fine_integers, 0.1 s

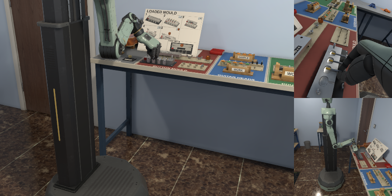R 146 489 41, 1 34 -94, 98 -18 -6, 0, tips 19 46 149, 22 68 150, 8 54 75, -13 51 68. Base. Camera 758 -1225 555, -33 86 -40, 93 36 2
14608,48863,4138,-22089,-18235,-3240,0,1931,4599,14862,2163,6791,15028,796,5377,7538,-1349,5130,6757,0,0,0

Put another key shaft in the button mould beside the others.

14694,48828,3926,-22083,-18239,-3232,0,2127,5820,14486,2438,5412,14568,794,5375,7519,-1344,5048,6810,-5,0,2
